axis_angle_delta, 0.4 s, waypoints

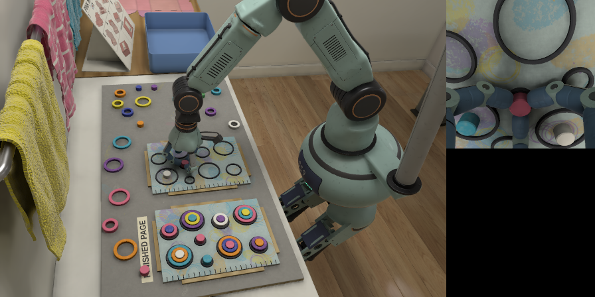R 438 -52 22, 1 0 -100, 78 63 1, 17, tips 0 -17 132, 15 8 132, -14 8 132. Base. Camera 638 716 839, -28 -68 -68, -95 30 9

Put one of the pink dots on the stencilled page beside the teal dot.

position: 0.0 0.0 0.1; rotation: -0.97 0.23 0.02 0.8; gripper: 2.5; thumb: 0.0 -0.4 0.0; index: 0.3 0.2 0.0; middle: -0.3 0.2 0.0
base: 0.0 0.0 0.0
